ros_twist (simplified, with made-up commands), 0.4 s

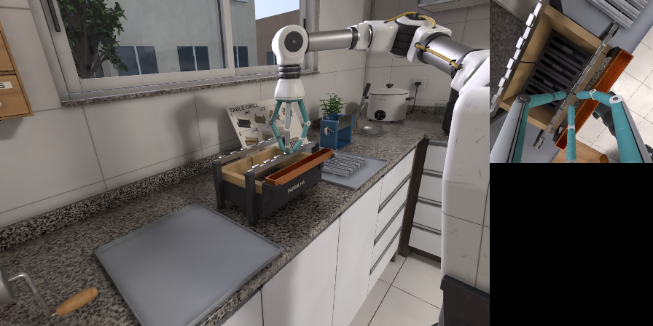R 496 -70 182, 2 1 -100, -98 -17 -2, 25, tips 0 -19 200, 16 10 199, -16 9 199. Base. Camera -21 456 421, 77 -54 -35, -59 -80 -7

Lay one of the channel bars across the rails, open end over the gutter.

twist: {linear: {x: 0.037, y: -0.108, z: 0.053}, angular: {x: 0.00, y: 0.02, z: 0.56}}
gripper: {position: 0.036}
thumb: {thumb_x: 0.000, thumb_y: 0.000, thumb_z: 0.000}
index: {index_x: 0.000, index_y: 0.000, index_z: 0.000}
middle: {middle_x: 0.000, middle_y: 0.000, middle_z: 0.000}
cmd_vel: {linear: {x: 0.000, y: 0.000}, angular: {z: 0.000}}
